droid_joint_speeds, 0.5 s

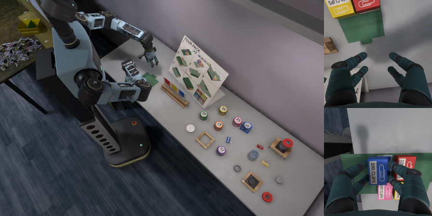R joints 52 -3 -108 84 54 -69 75, 253 113 35, -3 8 -100, 92 39 0, 35, tips 19 -26 131, 19 25 131, -19 26 131, -19 -26 130. L joints 42 46 -68 101 53 -80 -26, 437 197 101, 5 1 -100, -21 98 0, 47, tips 19 32 131, 19 -31 131, -19 -32 131, -19 31 131. Torso joints 862. Base. Camera 252 -810 1233, 10 48 -87, 94 -33 -8

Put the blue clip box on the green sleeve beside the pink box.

[-0.02, -0.01, -0.01, -0.05, -0.01, 0.03, -0.02, 0.63, 0.000, -0.024, 0.004, 0.000, 0.034, 0.008, 0.000, 0.034, 0.007, 0.000, -0.032, 0.006, 0.00, 0.00, 0.00, 0.00, 0.00, 0.00, 0.00, 0.58, 0.000, 0.000, 0.000, 0.000, 0.000, 0.000, 0.000, 0.000, 0.000, 0.000, 0.000, 0.000, 0.000, 0.000, 0.000, 0.000]
